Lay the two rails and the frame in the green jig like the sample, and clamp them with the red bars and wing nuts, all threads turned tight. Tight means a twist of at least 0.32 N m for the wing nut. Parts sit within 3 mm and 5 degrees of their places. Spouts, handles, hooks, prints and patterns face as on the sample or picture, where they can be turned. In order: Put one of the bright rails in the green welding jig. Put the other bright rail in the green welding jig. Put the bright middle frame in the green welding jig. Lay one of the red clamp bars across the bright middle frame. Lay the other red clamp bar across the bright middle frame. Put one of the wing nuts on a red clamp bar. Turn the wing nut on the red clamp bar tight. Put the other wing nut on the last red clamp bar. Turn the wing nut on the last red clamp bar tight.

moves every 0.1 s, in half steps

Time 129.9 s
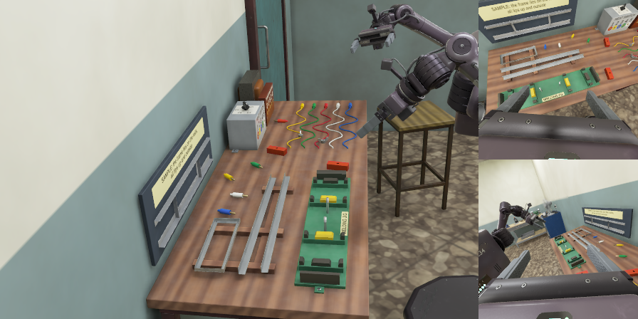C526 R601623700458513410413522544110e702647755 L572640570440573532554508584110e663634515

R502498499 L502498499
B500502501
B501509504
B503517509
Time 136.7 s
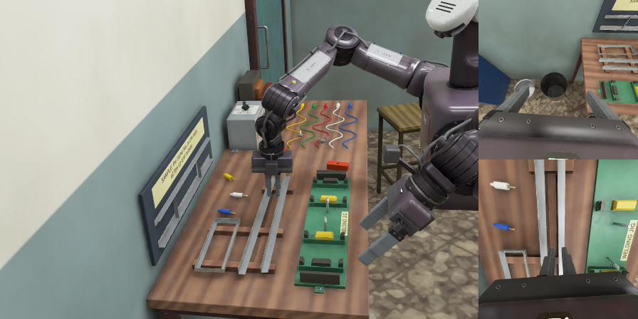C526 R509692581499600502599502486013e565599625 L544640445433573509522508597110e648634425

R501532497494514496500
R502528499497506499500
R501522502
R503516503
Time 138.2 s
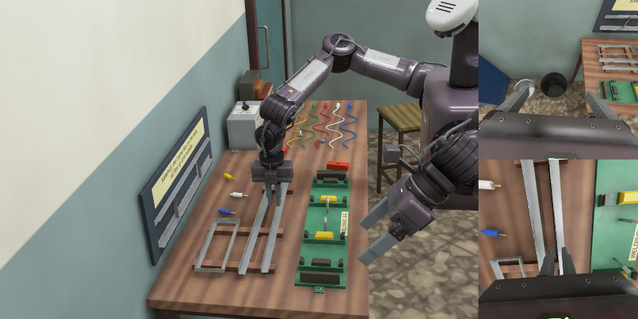C526 R510698581500600500598500481013e563604626 L544640445433573509522508597110e648634425

R501508502
R502516499
R502520499498500501500
R501522502
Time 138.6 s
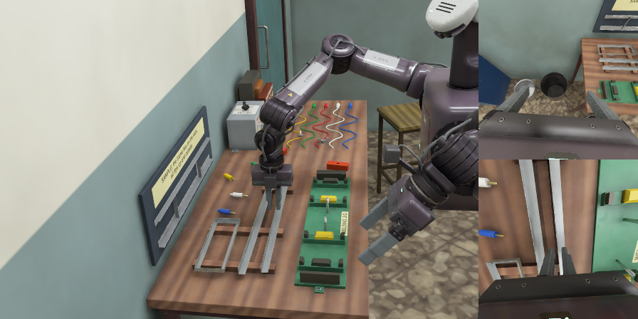C526 R509702580500600500598500481013e563605626 L543640445433573509522508597110e648634425

R502522504
R503522501
R503520501
R503514501
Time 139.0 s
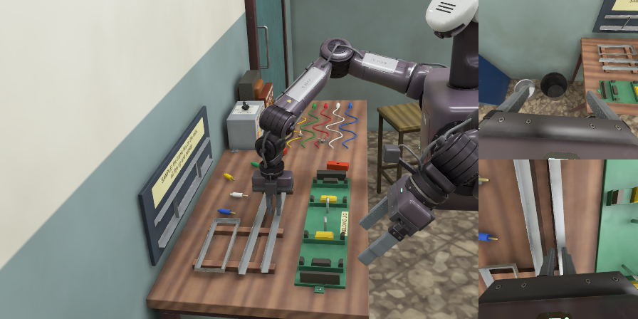C526 R509707581500600500598500481013e562608626 L543640445433573509522508597110e648634425

R503508501
hold
hold
R503498501500500500487
hold
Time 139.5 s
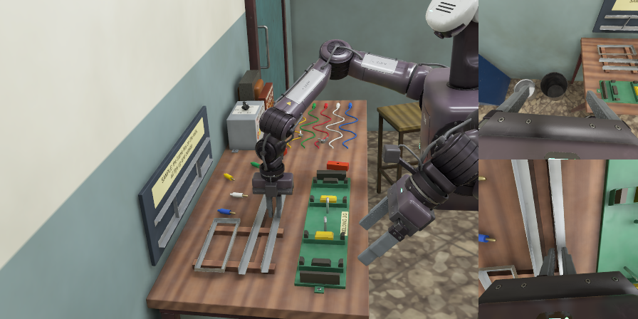C526 R509708581500600500598500481013e562609626 L544640445433573509522508597110e648634425

hold
hold
hold
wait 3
R501492502
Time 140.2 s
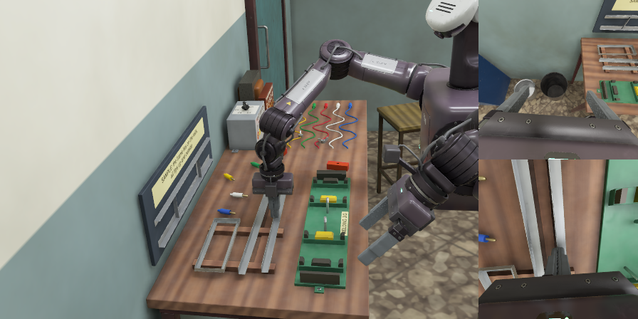C526 R509708581500600500598500481001e561609626 L543640445433573509522508597110e648634425

R503484501
R503470501
R503456501
R503448501500498500500
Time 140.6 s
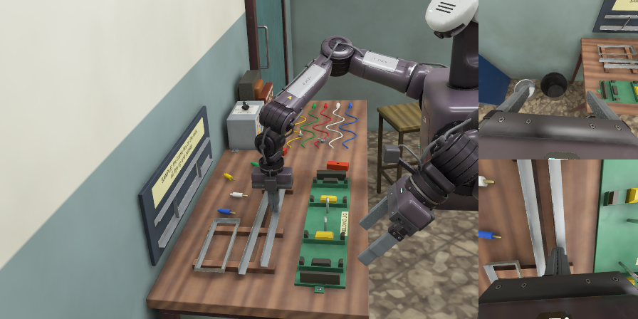C526 R509702581500600500598500481001e563606626 L543640445433573509522508597110e648634425

R505446502500494500500
R509452500500486500500e512466497
R514462498500478500500
R521474497500466500500
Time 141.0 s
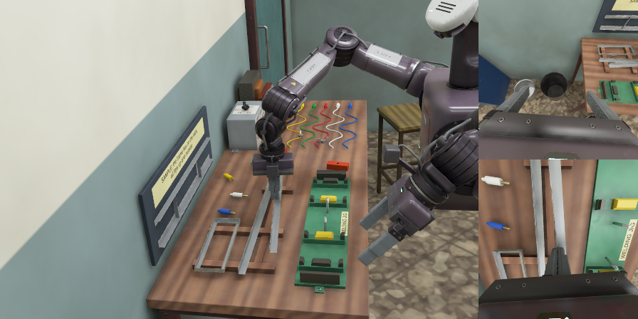C526 R511692580500600500600500491001e565599626 L543640445433573509522508597110e648634425

R524484496500456500500
R529492496500450500500
R531494495500446500500
R530496493500446500500
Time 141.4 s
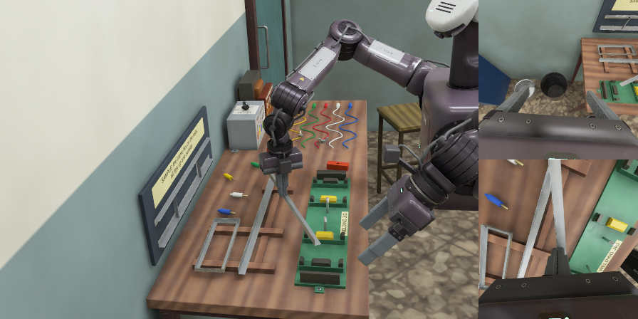C526 R516690579500600500596500529001e568596628 L543640445433573509522508597110e648634425

R530496493500446500500
R531496495500446500500e511480500
R531496495500446500500e512478497
R531496495500446500500
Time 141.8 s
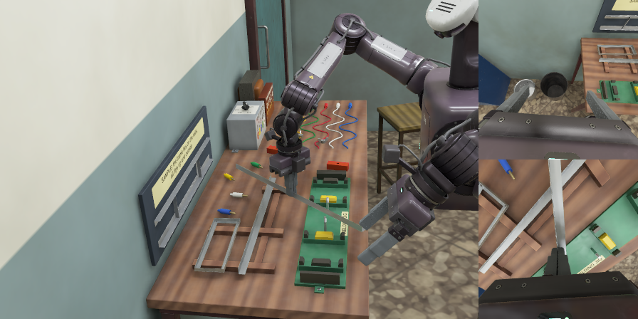C526 R523689577500600500575500566001e571591628 L543640445433573509522508597110e648634425

R531496495500446500500
R529496496500446500500
R529496496500446500500
R531496495500446500500
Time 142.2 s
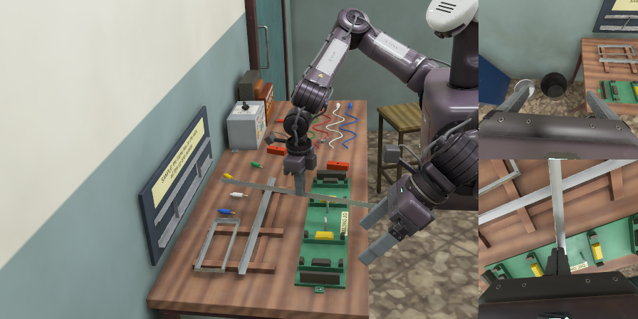C526 R529689576500600500541500591001e573588629 L543640445433573509522508597110e648634425

R531498495500446500500e511482495
R530498493500446500500
R530498493500446500500
R531500495500446500500
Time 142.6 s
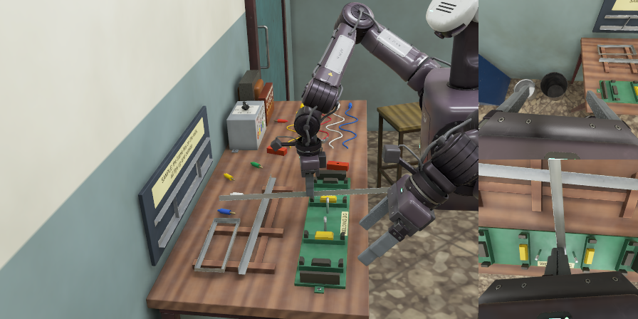C526 R534689574500600500505500600001e575585629 L544640445433573509522508597110e647634425

R531500495500446500500
R529500496500446500500
R529500496500446500500e510484493
R531500495500444500500e510482493
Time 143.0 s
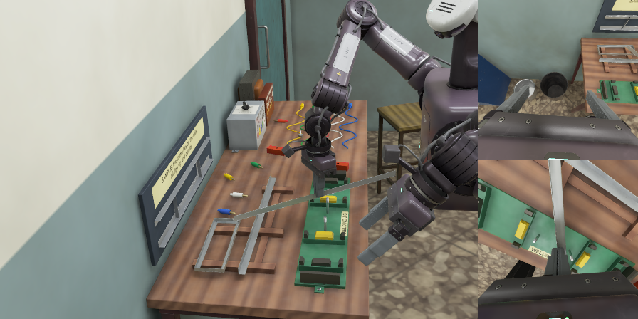C526 R541689573500600500463500593001e578582628 L543640445433573509522508597110e647634425

R532500494500446500500e508486494
R530502493500446500500e508488494
R529502496500446500500e508488494
R531500495499446498500e508488494
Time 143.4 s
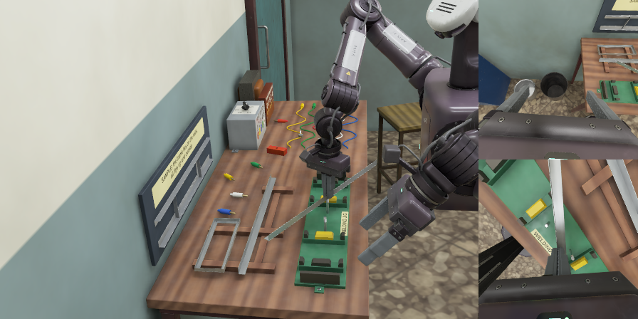C526 R548690571500600500424500565001e580579627 L544640445433573509522508597110e647634425

R531500495500446500500
R526504495500452500500
R524510496500458500500
R518518496500468500500
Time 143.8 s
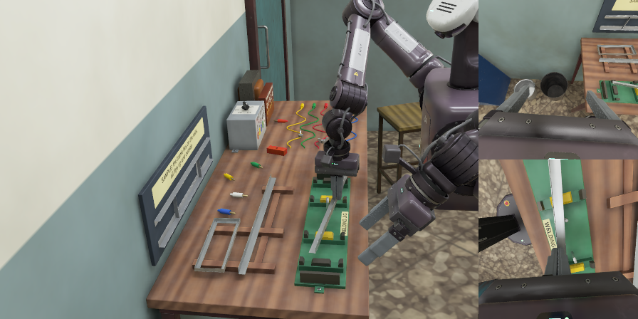C526 R553691570500600500405500532001e581577625 L544640445433573509522508597110e647634425

R514524498500478500500
R509530500500488500500
R505534502500494500500
R501526502
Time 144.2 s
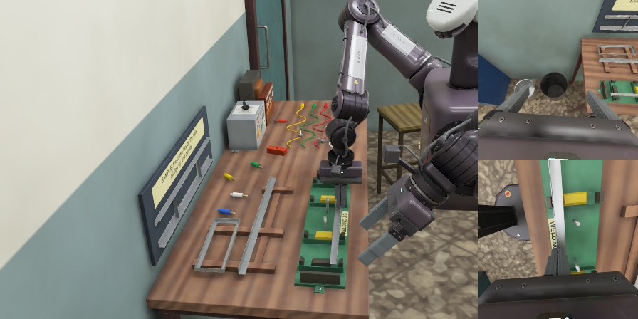C526 R555697570500600500402500521001e577580623 L543640445433573509522508597110e647634425

R501516502
hold
hold
hold
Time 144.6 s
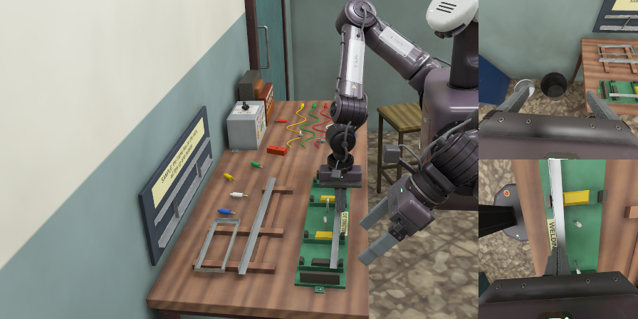C526 R555700570500600500402500520001e575581623 L544640445433573509522508597110e647634425

R503500501498500501500
R503504503
R505508502501500502500
R504508500
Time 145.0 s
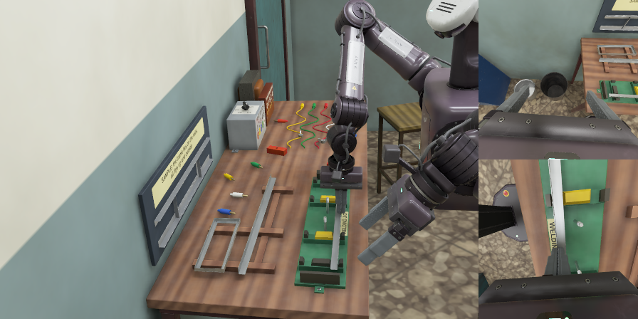C526 R555702570499600500402499521001e575582623 L544640445433573509522508597110e647634425

R503508501499500503500
R501508502
R503508501
R503508501
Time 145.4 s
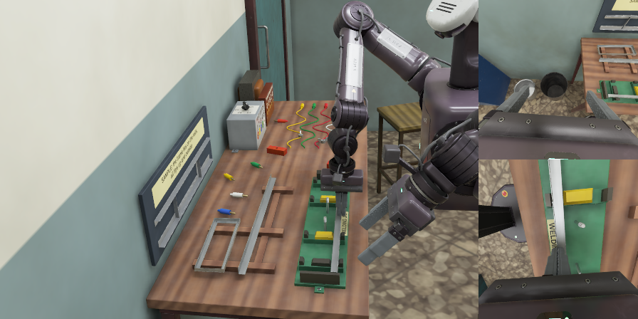C526 R555704570498600500402498520001e574583623 L544640445433573509522508597110e647634425

R503508501e495500489
R503508501e493502490
R503506501e495504494
Re496504495
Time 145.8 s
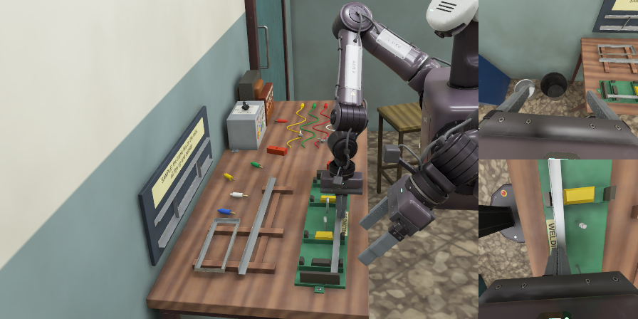C526 R555706570498600500402498520001e573583621 L544640445433573509522508597110e648634425

R503500501
hold
hold
R503500501500500500511
hold
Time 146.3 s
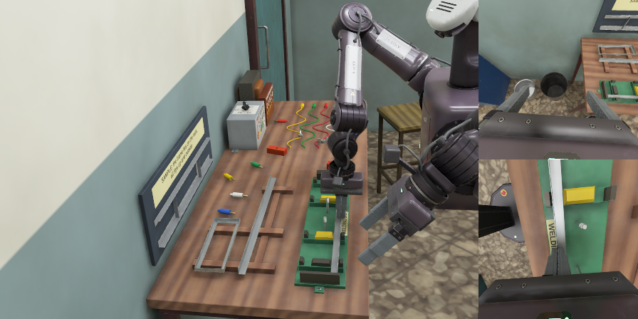C526 R555706570498600500402498520001e572584621 L544640445433573509522508597110e648633425

hold
hold
hold
hold
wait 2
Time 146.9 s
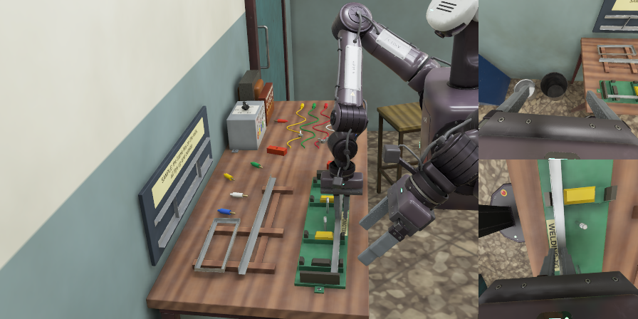C526 R555706570499600500402499520012e572584621 L544640445433573509522508597110e648633425

R503492501
R503484501
R503472501
R501462502
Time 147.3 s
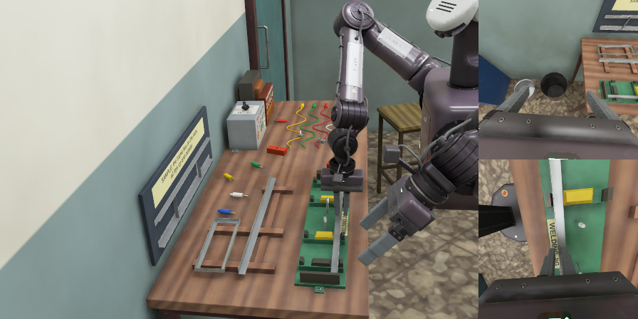C526 R555703570498600500402498520012e574582622 L543640445433573509522508597110e648633425

R497454503496500500500
R489452505494500501500
R475458509488500503500
R462468513482500504500
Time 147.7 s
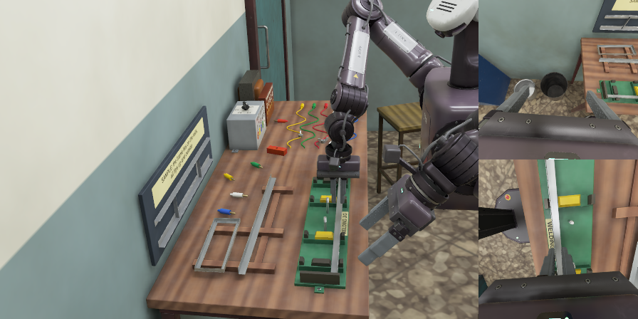C526 R553694570498600497402499520012e581578629 L544640445433573509522508597110e648633425

R446478516474500505500e526534572
R431486518468500506500e519562586
R427492522466500507500e515580586
R426494525466500507500e516578574
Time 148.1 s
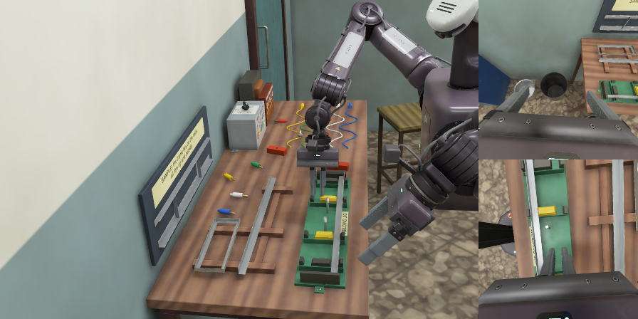C526 R537689574494596472402499521012e586590646 L543640446433573509522508597110e647634425

R427496524466500507500e515564553
R427494522466500507500
R428496521467502509500e509558533
R427498522467502509500e501562526
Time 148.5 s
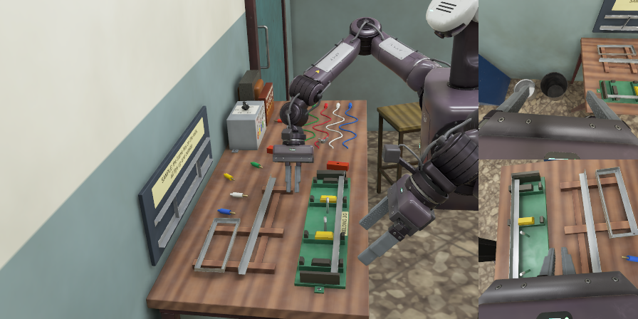C526 R521688579489585448402500521012e589603656 L544640445433573509522508597110e648634425

R427498524466500507500e493552514
R429498523467500509500e486546504
R437504522470502507500e485542500
R448508517475502507500
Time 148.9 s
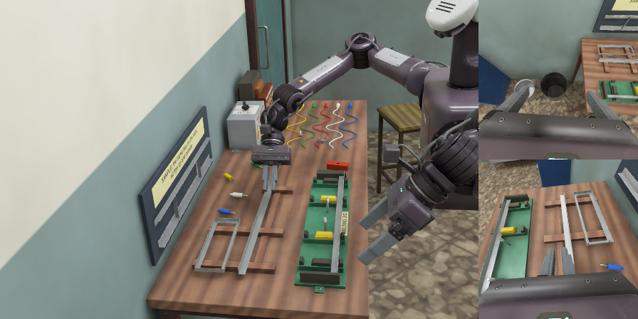C526 R505689584485569429402501522012e586614658 L543640446433573509522508597110e648634425

R464512512481500506500
R475516509486500504500
R486522504
R496524502
